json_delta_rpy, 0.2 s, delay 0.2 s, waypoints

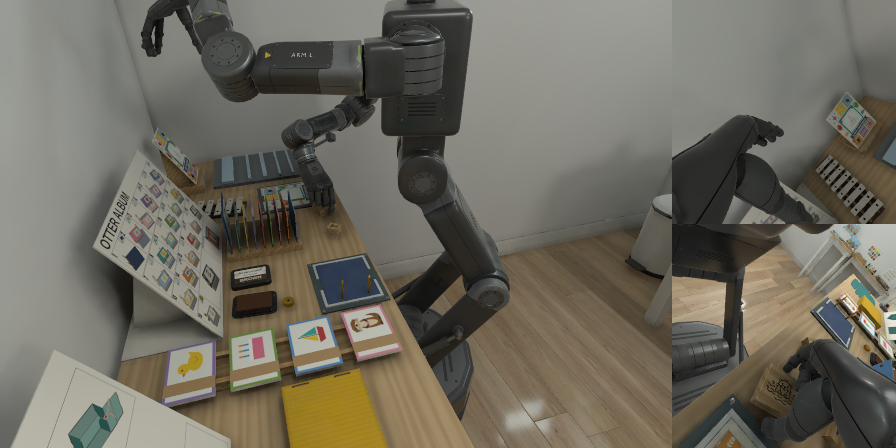R 239 -34 820, 0 0 -100, -61 79 0, 43, tips 15 7 125, 15 86 125, 6 44 75, -10 40 66, -21 39 60. L 562 -5 1267, 1 -5 -100, -100 6 -2, 96, tips 15 12 123, 21 -106 124, 4 -106 125, -13 -107 122, -28 -104 102. Base. Camera 56 984 1419, 12 -83 -54, -99 -12 -5

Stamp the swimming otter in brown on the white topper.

{"right": {"position": {"x": -0.2, "y": 0.2, "z": 0.2}, "grip": 0.17, "thumb": {"thumb_x": 0.0, "thumb_y": 14.6, "thumb_z": 0.1}, "index": {"index_x": 0.0, "index_y": -12.5, "index_z": 0.0}, "middle": {"middle_x": 0.0, "middle_y": 0.0, "middle_z": 0.2}, "ring": {"ring_x": -0.5, "ring_y": 0.1, "ring_z": -0.1}, "little": {"little_x": 0.2, "little_y": 0.1, "little_z": 0.0}}, "left": {"position": {"x": -0.4, "y": 0.2, "z": -0.1}, "rotation": {"roll": 0.0, "pitch": 0.4, "yaw": 0.0}}, "base": {"forward": -0.4, "left": -0.3, "turn_left": 0.0}}
